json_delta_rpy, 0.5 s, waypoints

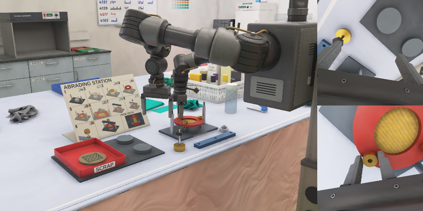R 652 -47 72, 0 0 -100, -83 55 0, 31. L 519 233 172, 0 0 -100, 90 44 0, 110. Base. Camera -500 1137 596, 72 -64 -28, -67 -74 -2

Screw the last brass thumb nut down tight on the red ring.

{"right": {"position": {"x": -9.8, "y": 6.5, "z": 26.0}, "rotation": {"roll": 0.0, "pitch": -0.1, "yaw": 4.1}, "grip": 0.37}, "left": {"position": {"x": 0.1, "y": -0.2, "z": 0.0}}, "base": {"forward": -0.1, "left": 0.0, "turn_left": 0.0}}
